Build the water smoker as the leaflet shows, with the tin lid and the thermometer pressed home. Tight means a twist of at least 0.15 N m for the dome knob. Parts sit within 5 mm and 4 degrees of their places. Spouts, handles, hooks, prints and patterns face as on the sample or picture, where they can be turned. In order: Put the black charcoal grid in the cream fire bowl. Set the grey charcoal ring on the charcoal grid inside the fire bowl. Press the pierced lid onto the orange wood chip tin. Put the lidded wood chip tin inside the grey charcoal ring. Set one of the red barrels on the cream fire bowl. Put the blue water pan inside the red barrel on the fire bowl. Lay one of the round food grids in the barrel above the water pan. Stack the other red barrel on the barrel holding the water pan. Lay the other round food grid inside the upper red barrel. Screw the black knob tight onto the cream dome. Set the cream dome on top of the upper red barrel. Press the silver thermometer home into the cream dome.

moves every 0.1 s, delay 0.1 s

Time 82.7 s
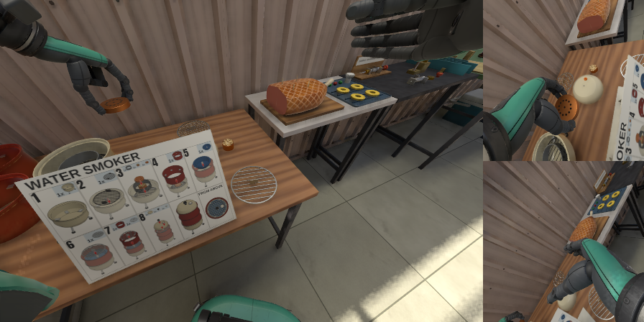C546 R542505326417517553555517582096t515488623i521606624m504606625r487607622l472604602e622546241 L423540344500600499466500406057t515489624i524417625m506417625r490458556l478458551e379541262 E510536

B522430527
B522431527
L500500501 B521432527
B520433526
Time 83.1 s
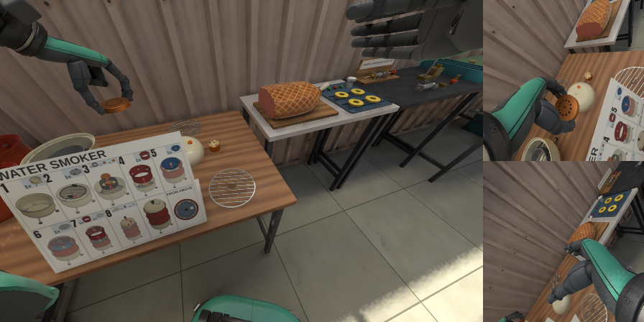C546 R542505326417517553555517582096t515488623i521606624m504606625r487607622l472604602e622546241 L423540344500600499466500406057t515489624i524417625m506417625r490458556l478458551e379541262 E510536

B520435525
B519438524
B518442523
B516445522
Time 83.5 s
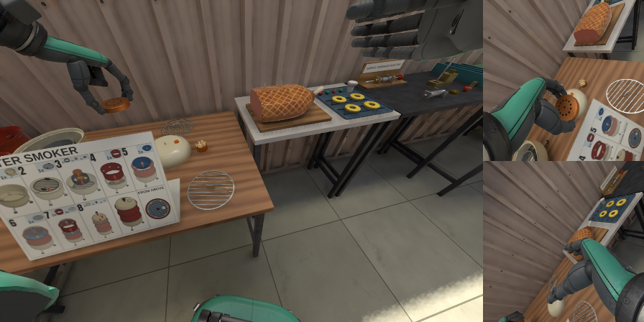C546 R542505326417516553555517582096t515488623i521606624m504606625r487607622l472604602e622546241 L423540344500600499466500406057t515489624i524417625m506417625r490458556l478458551e379541262 E510536

B515449520
B514454518
B512459516
B510464514
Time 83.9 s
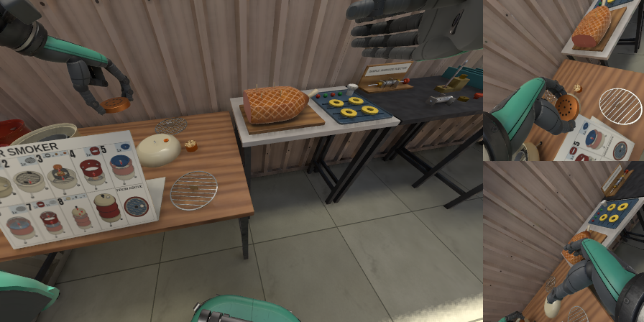C546 R542505326417516553555517582096t515488623i521606624m504606625r487607622l472604602e621546241 L423540344500600499466499406057t515489624i524417625m506417625r490458556l478458551e379541262 E510536

B509469512
B508475510
B506481508
B504487505
